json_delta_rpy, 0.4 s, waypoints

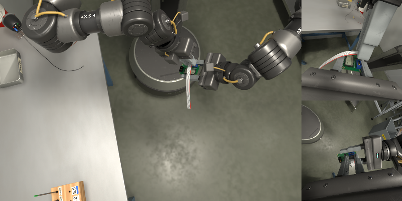R 474 -98 243, 19 54 -82, 49 67 56, 16. L 479 -96 188, -48 -62 -63, -85 51 14, 39. Camera 780 -297 961, -27 6 -96, 22 98 0

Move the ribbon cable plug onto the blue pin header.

{"right": {"position": {"x": -0.1, "y": 4.0, "z": -5.2}, "grip": 0.00}, "left": {"position": {"x": 0.0, "y": 0.0, "z": 0.1}, "rotation": {"roll": -0.1, "pitch": 0.0, "yaw": 0.0}, "grip": 0.27}}
